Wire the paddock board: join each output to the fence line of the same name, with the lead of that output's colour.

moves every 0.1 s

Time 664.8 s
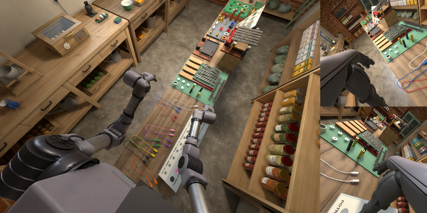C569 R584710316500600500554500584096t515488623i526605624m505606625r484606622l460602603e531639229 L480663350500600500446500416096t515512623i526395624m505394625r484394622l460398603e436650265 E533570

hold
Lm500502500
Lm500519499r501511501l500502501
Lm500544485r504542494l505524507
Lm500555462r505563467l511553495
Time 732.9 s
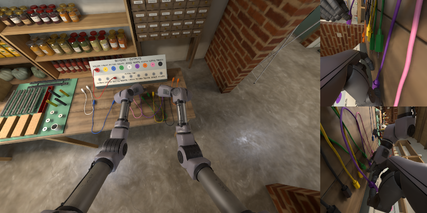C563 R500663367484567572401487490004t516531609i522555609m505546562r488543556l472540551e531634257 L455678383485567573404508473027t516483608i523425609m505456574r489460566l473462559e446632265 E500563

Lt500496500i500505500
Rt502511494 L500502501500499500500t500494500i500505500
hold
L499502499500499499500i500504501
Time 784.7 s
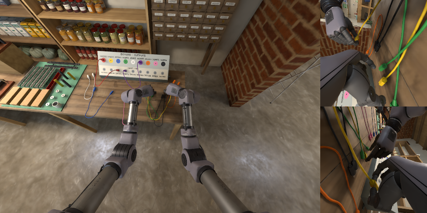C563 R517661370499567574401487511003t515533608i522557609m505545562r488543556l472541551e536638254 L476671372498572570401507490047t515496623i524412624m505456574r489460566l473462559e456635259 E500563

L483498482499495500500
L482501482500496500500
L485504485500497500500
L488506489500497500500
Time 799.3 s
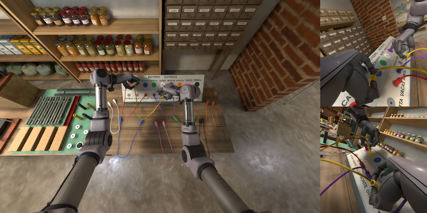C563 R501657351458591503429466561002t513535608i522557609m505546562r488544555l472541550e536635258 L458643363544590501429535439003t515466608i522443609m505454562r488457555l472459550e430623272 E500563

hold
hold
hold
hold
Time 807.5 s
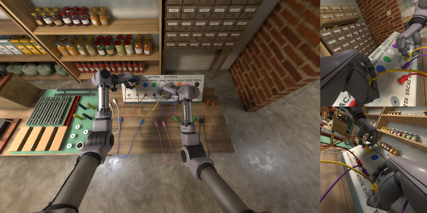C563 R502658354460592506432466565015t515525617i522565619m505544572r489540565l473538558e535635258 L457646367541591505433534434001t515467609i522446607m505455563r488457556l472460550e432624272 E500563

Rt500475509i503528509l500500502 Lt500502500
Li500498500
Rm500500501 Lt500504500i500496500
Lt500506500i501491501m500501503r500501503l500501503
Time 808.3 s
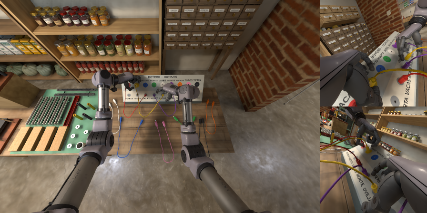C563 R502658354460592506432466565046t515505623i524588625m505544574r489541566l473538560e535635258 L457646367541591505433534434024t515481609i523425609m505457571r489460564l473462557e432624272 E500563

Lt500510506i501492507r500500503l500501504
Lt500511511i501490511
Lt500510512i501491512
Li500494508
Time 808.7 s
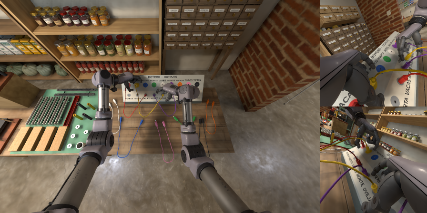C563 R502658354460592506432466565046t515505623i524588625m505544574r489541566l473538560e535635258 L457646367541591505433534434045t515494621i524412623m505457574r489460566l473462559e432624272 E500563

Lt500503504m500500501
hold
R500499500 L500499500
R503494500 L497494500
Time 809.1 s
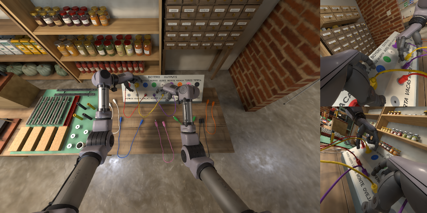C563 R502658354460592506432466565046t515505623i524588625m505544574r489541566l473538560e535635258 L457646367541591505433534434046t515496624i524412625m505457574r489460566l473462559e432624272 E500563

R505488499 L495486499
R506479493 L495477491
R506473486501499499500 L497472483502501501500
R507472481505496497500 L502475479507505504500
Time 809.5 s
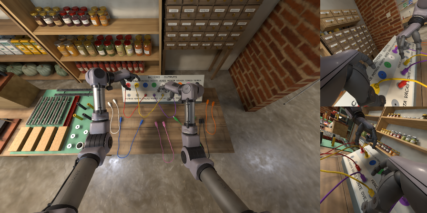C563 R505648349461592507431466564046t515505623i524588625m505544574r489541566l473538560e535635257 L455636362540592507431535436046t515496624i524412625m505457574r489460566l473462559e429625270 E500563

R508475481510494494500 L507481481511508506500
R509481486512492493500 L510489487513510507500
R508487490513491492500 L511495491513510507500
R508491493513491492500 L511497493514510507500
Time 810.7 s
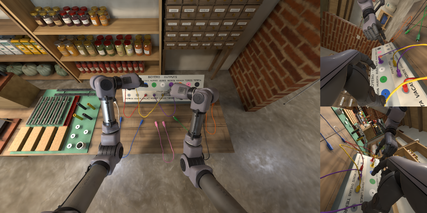C563 R516634340483584551405473513046t515505623i524588625m505544574r489541566l473538560e534641249 L468630352523583551404529496046t515496624i524412625m505457574r489460566l473462559e440635261 E500563

R509493493513491492500 L510499493514510507500
R509493493513491492500 L510499493514510507500
R509493494513492493500 L510500493513510508500
R508495494512493493500 L509500494512509507500
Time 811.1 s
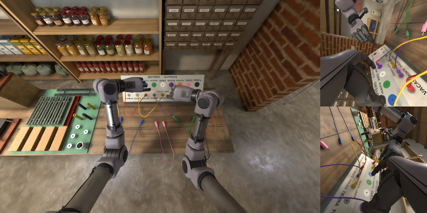C563 R520631337485574565401484496046t515505623i524588625m505544574r489541566l473538560e537642246 L472629349523574564403517515046t515496624i524412625m505457574r489460566l473462559e445637258 E500563

R507496495511493494500 L508499495511508506500
R505496496509494495500 L506499495509506505500
R505496497506496496500 L505500497507505503500
R502498498503498498500 L503500499504503502500
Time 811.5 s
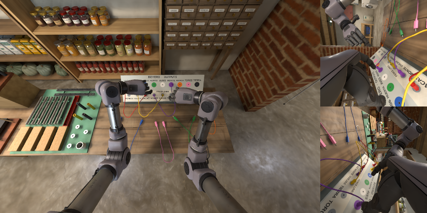C563 R523629336485567572401492487046t515505623i524588625m505544574r489541566l473538560e539644245 L475629348525567571404508526046t515496624i524412625m505457574r489460566l473462559e449638256 E500563

R500500500
hold
hold
B499499500
B493497496
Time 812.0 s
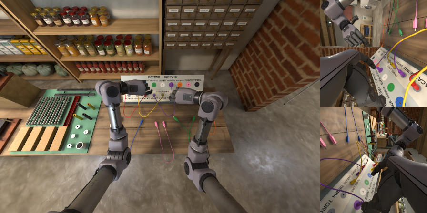C563 R522629336485567573401492487046t515505623i524588625m505544574r489541566l473538560e539644245 L475629348524566571404508526046t515496624i524412625m505457574r489460566l473462559e449638256 E500563

B481493490
B467488483
B456483477
B448480472
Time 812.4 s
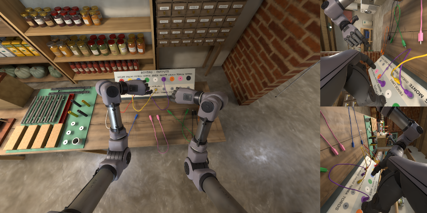C563 R522629336485567572401492487046t515505623i524588625m505544574r489541566l473538560e537644248 L475629348524567571404508526046t515496624i524412625m505457574r489460566l473462559e447638258 E500563

B443478469
B443479470
B446480471
L499500499 B453482475
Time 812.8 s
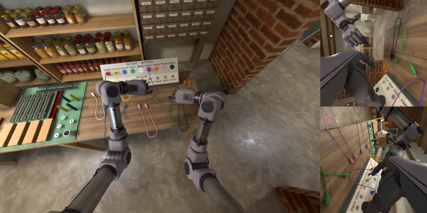C563 R523629335485567572401492487046t515505623i524588625m505544574r489541566l473538560e538644248 L475629348524567570404508526046t515496624i524412625m505457574r489460566l473462559e448638258 E500563

B463486480
B476491487
B490496494
hold
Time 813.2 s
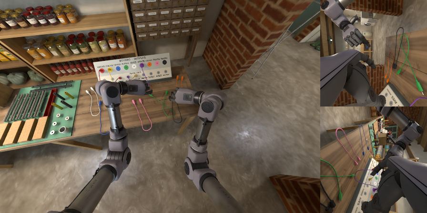C563 R523629335485567572401492487046t515505623i524588625m505544574r489541566l473538560e539644245 L475629348524567571404508526046t515496624i524412625m505457574r489460566l473462559e449638256 E500563

hold
L505506504 B499500500
L511516507
L519526512
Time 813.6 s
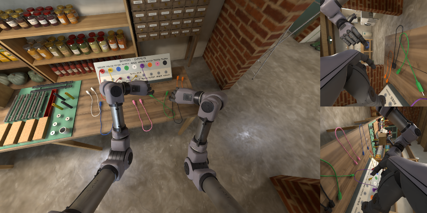C563 R522629336485567572401492487046t515505623i524588625m505544574r489541566l473538560e539644245 L478633350524567570404508526046t515496624i524412625m505457574r489460566l473462559e451638256 E500563

L523533519
L527538523500499500500
L529540522
L529541521
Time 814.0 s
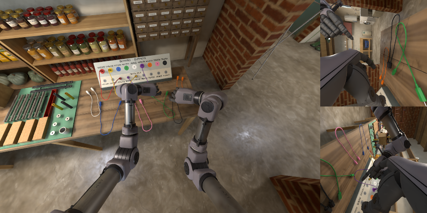C563 R522629336485567572401492487046t515505623i524588625m505544574r489541566l473538560e539644245 L490650359524567570404508525046t515496624i524412625m505457574r489460566l473462559e459636256 E500563

L529541522
L529540523
L527539521
L520534518
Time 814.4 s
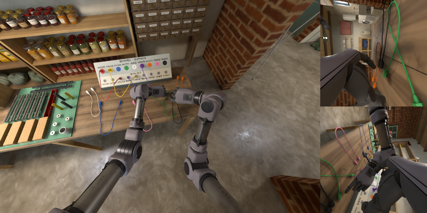C563 R522629336485567573401492487046t515505623i524588625m505544574r489541566l473538560e539644245 L502667369524567570404508525046t515496624i524412625m505457574r489460566l473462559e463630262 E500563

L512528515
L506522511
L503517508
L501509505
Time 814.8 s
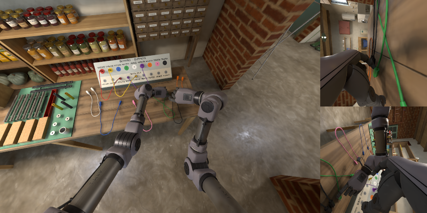C563 R522629336485567573401492487046t515505623i524588625m505544574r489541566l473538560e539644245 L504676373524567571404508525046t515496624i524412625m505457574r489460566l473462559e462623270 E500563

L500503502
hold
hold
L500501501t500497495i500503495
L501502502500499500500t501495493i500505493
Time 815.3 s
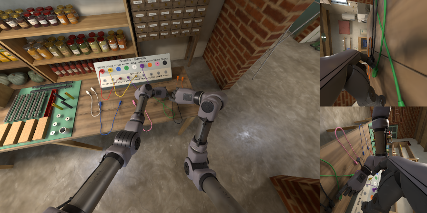C563 R522629336485567572401492487046t515505623i524588625m505544574r489541566l473538560e539644245 L505676373524567571404508525045t515495623i524413624m505457574r489460566l473462559e462621271 E500563

L501502503i500504493
L501503503t500496493i500504493
L500503504t500496493i500505493
L501503504500499500500t500495493i500505493
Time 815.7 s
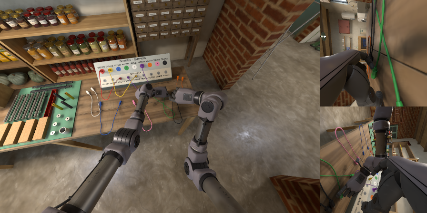C563 R522629336485567572401492487046t515505623i524588625m505544574r489541566l473538560e539644245 L505677375523567571403508524035t516488613i524420613m505457574r489460566l473462559e462619273 E500563

L501503503t500495495i500505496
L501502502t500495498i500505499
L500502501t500496499i500505500
L500501501500499500500t500495500i500505500
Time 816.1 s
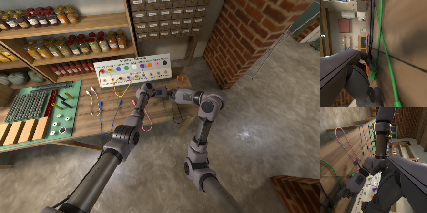C563 R522629336485567573401492487046t515505623i524588625m505544574r489541566l473538560e539644245 L505678376523567571403508523026t516482609i523426610m505457574r489460566l473462559e461616275 E500563

Lt500494500i500505500
L501500500500499500500i500505500
L500500500500499499500i500505500
L500500500500499499500t500498500i500505500
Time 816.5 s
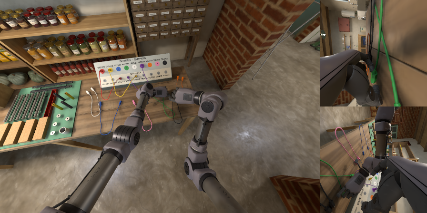C563 R522629336485567572401492487046t515505623i524588625m505544574r489541566l473538560e539644245 L505678376522567571403509522017t516476609i523432610m505457574r489460566l473462559e462616275 E500563

L499501500499498499500i500505500
L500501500499498499500t500498500i500505500
L500500499500498498500t500497500i500505500
L500500499500499498500t500496500i500505500
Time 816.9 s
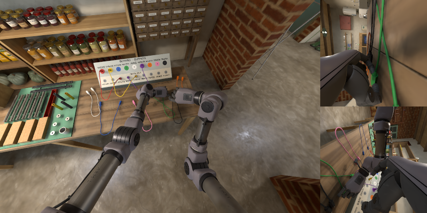C563 R522629336485567572401492487046t515505623i524588625m505544574r489541566l473538560e539644245 L505678376521567571402511519011t516474609i522439610m505457574r489460566l473462559e462618274 E500563

L500500499499499498500t500496500i500505500
L500500501499498498500t500496500i500505500
Lt499496500i499505500
Lt500497498i500504498m500500499
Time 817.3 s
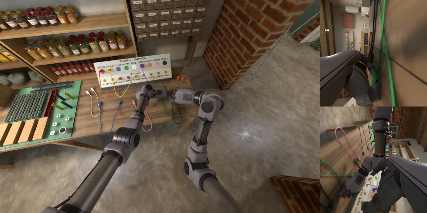C563 R522629336485567572401492487046t515505623i524588625m505544574r489541566l473538560e539644245 L505678376521567571402513517005t515471609i522443610m505457574r489460566l473462559e462619273 E500563

Lt501489494i499510493m500500497r500499498l500500498
L500499499t503482490i499516488r500500497
L499492496t504480490i499516488m500500497r500500497l500500497
L497485492i499516490m500500497r500500497
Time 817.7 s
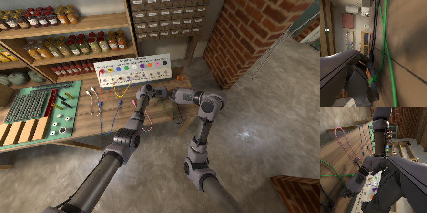C563 R522629336485567572401492487046t515505623i524588625m505544574r489541566l473538560e539644245 L505677375521567571402513517003t513469608i522445608m505457571r489460563l473462557e462621271 E500563

L493480486500501500500t504486494i499512494m500500497r500500497l500500498
L488476481500502500500t504489496i499509496m500500497r500500497l500500498
L484475476500503500500t504487494i499511494m500500497r500500497l500500498
L481475473500504500500t505485493i499513492m500500497r500499497l500499498
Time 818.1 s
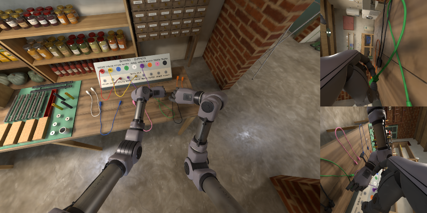C563 R522629336485567572401492487046t515505623i524588625m505544574r489541566l473538560e539644245 L500667367523567571403513519003t514469609i522445609m505457567r489460559l473462555e463632261 E500563

L478476472500504500500t505483491i499514490m500500497l500499498
L478477473500504499500t506481490i499516489m500500497r500499498l500499498
L476479472500501499500t506479488i499518487m500499498r500499498l500499498
L474482472500498500500r500499499
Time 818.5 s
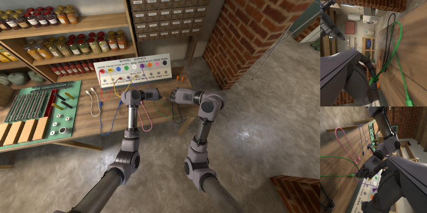C563 R522629336485567572401492487046t515505623i524588625m505544574r489541566l473538560e539644245 L491657355526567570404514523003t514469609i522445609m505456564r488458556l473461552e460640251 E500563

L473486473500496500500m500499499r500499499l500499499
L471488474500493500500m500499499
L470489475500492500500
L471490475500492500500
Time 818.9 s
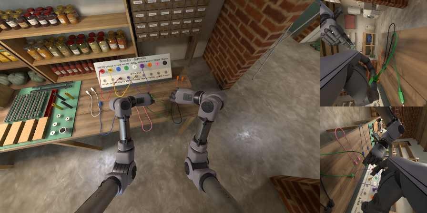C563 R522629336485567572401492487046t515505623i524588625m505544574r489541566l473538560e539644245 L478651343519566572402513514003t514469609i522445609m505455563r488457556l472460551e455646240 E500563

L477492480500493500500
L483494485500495500500
L491497493t506481489i499516489
Lt506485492i499512492m500500499r500499499l500499499
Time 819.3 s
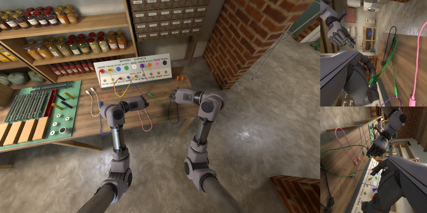C563 R522629336485567572401492487046t515505623i524588625m505544574r489541566l473538560e539644245 L470649337514566574401513506004t514469609i522445609m505455563r488457556l472460551e450649233 E500563

Lt505490495i499508496
hold
Lr500500501
Li499509495m500500501
